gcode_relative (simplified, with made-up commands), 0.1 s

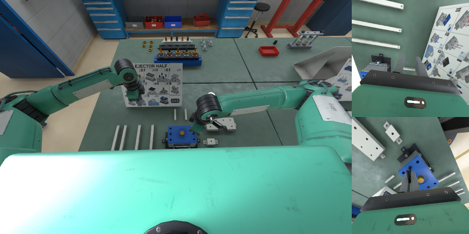R 348 -107 201, 3 6 -100, -86 50 0, 5. L 520 188 213, 1 0 -100, 100 -2 1, 30. Base. Head -2 61. Camera 121 -1 745, 48 -1 -88, -3 -100 0

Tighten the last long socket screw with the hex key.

T1 G91 G1 X0.0 Y0.0 Z0.0 A0.0 B0.0 C-2.7 S0.5
